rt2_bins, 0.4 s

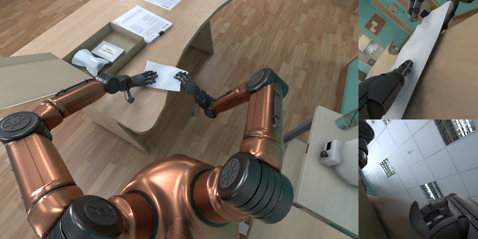R 542 -144 765, 80 56 -20, 12 18 98, 46, tips 13 10 105, 17 68 105, 3 69 105, -11 69 102. L 576 14 721, 12 -18 -98, -52 83 -21, 26, tips 47 -87 63, 23 -121 81, 4 -130 84, -15 -122 81. Camera 41 -16 1400, 43 -12 -90, -26 -97 0

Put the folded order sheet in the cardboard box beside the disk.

0 128 128 128 128 128 128 133 128 133 128 128 124 128 128 124 128 128 124 128 128 128 128 128 128 128 175 128 128 128 128 128 128 128 129 129 128 128 128
